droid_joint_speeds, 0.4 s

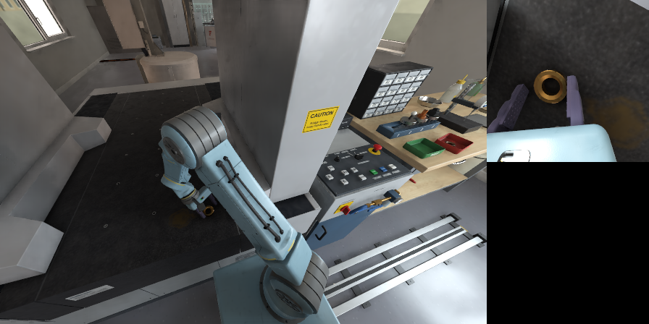R joints -35 39 -2 112 -20 69 -22, 381 206 17, -39 -30 -87, -60 80 0, 61. Torso joints 495. Base. Camera 17 158 636, 68 -23 -70, -32 -95 0

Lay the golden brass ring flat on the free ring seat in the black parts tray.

[0.00, 0.00, 0.00, 0.00, 0.00, 0.00, 0.00, 0.71, 0.000, 0.000, 0.000, 0.000]
